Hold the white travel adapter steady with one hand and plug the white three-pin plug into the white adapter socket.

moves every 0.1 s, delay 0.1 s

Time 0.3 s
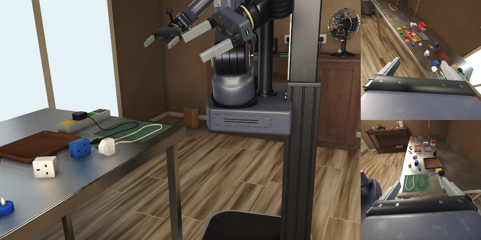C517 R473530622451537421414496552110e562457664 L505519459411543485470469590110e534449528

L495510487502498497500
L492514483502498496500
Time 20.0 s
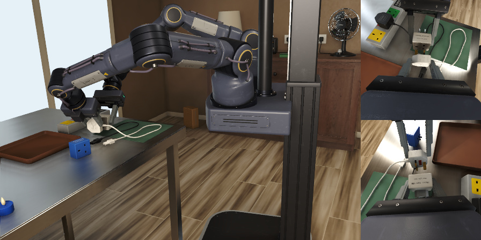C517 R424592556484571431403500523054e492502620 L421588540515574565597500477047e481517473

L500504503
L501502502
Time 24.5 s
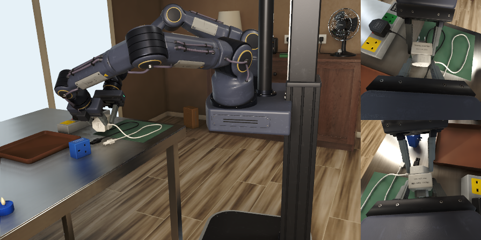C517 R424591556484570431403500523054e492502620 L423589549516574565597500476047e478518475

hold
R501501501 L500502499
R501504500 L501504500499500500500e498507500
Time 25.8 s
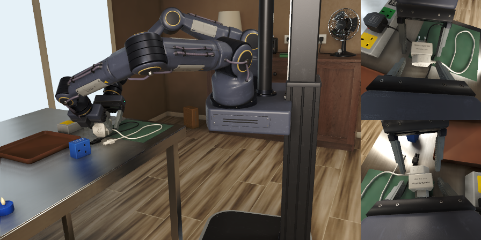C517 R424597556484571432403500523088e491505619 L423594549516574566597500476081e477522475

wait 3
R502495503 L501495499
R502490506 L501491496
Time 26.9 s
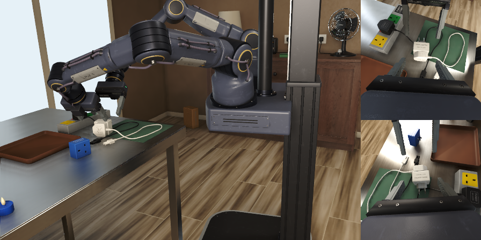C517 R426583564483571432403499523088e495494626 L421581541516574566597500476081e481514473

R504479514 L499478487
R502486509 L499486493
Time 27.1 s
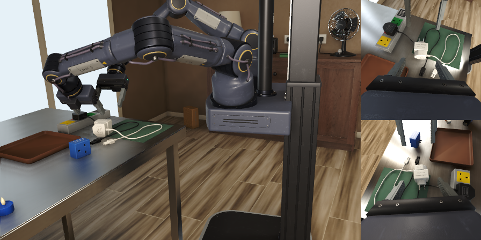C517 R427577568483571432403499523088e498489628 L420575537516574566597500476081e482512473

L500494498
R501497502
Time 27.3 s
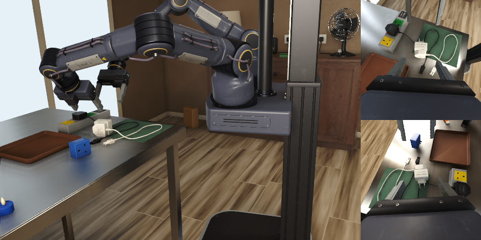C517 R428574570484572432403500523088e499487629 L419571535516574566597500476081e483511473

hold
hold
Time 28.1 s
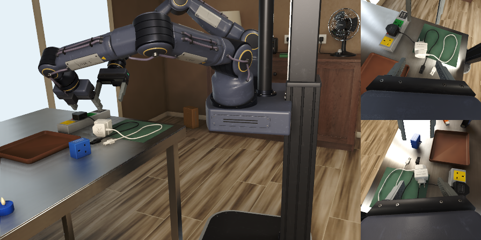C517 R428574571484572432403500523088e499487629 L419571535516574566597500476081e483510473

done
